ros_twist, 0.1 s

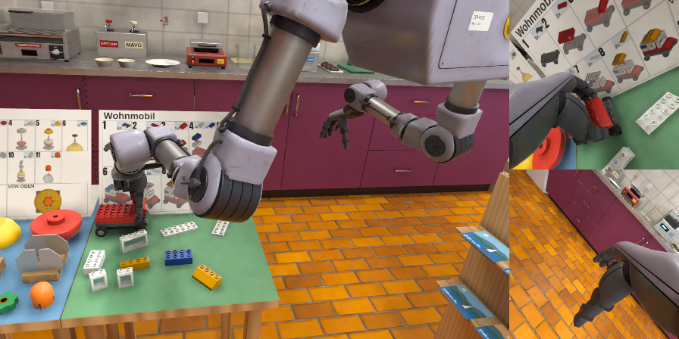R 490 -317 148, 0 0 -100, 100 0 0, 96, tips 15 -12 123, 26 105 124, 5 106 125, -16 106 122, -40 102 103. L 453 384 86, 0 0 -100, -98 19 0, 57, tips 15 -12 124, 24 -84 125, 5 -84 125, -12 -43 56, -28 -40 50. Base. Camera -393 584 597, 76 -49 -43, -52 -85 7

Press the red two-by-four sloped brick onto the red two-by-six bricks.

right_twist: {linear: {x: 0.000, y: 0.000, z: 0.000}, angular: {x: 0.00, y: 0.00, z: 0.00}}
right_gripper: {position: 0.096}
right_thumb: {thumb_x: 0.000, thumb_y: 0.000, thumb_z: 0.000}
right_index: {index_x: 0.000, index_y: 0.000, index_z: 0.000}
right_middle: {middle_x: 0.000, middle_y: 0.000, middle_z: 0.000}
right_ring: {ring_x: 0.000, ring_y: 0.000, ring_z: 0.000}
right_little: {little_x: 0.000, little_y: 0.000, little_z: 0.000}
left_twist: {linear: {x: 0.050, y: -0.007, z: -0.035}, angular: {x: 0.01, y: 0.01, z: -0.60}}
left_gripper: {position: 0.042}
left_thumb: {thumb_x: 0.000, thumb_y: 0.000, thumb_z: 0.000}
left_index: {index_x: 0.000, index_y: 0.000, index_z: 0.000}
left_middle: {middle_x: 0.000, middle_y: 0.000, middle_z: 0.000}
left_ring: {ring_x: 0.000, ring_y: 0.000, ring_z: 0.000}
left_little: {little_x: 0.000, little_y: 0.000, little_z: 0.000}
cmd_vel: {linear: {x: 0.000, y: 0.000}, angular: {z: 0.00}}
